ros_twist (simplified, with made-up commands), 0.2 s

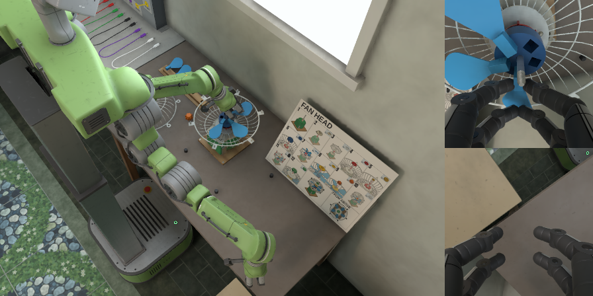R 122 -670 98, 0 1 -100, 56 83 1, 36, tips 19 -26 147, 18 26 146, -18 26 147, -18 -26 147. L 467 -208 198, 46 -12 -88, 32 95 4, 7, tips 18 11 147, 18 -12 147, -18 -6 145, -18 6 145. Base. Camera -165 -854 1350, 35 40 -84, 75 -66 0

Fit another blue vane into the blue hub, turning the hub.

right_twist: {linear: {x: 0.001, y: 0.002, z: 0.001}, angular: {x: 0.00, y: 0.00, z: 0.00}}
right_gripper: {position: 0.036}
right_thumb: {thumb_x: 0.000, thumb_y: 0.000, thumb_z: 0.000}
right_index: {index_x: 0.000, index_y: 0.000, index_z: 0.000}
right_middle: {middle_x: 0.000, middle_y: 0.000, middle_z: 0.000}
right_ring: {ring_x: 0.000, ring_y: 0.000, ring_z: 0.000}
left_twist: {linear: {x: 0.009, y: -0.003, z: -0.022}, angular: {x: 0.07, y: 0.22, z: -0.02}}
left_gripper: {position: 0.000}
left_thumb: {thumb_x: 0.000, thumb_y: 0.000, thumb_z: 0.000}
left_index: {index_x: 0.000, index_y: 0.000, index_z: 0.000}
left_middle: {middle_x: 0.000, middle_y: 0.000, middle_z: 0.000}
left_ring: {ring_x: 0.000, ring_y: 0.000, ring_z: 0.000}
cmd_vel: {linear: {x: 0.000, y: 0.000}, angular: {z: 0.00}}
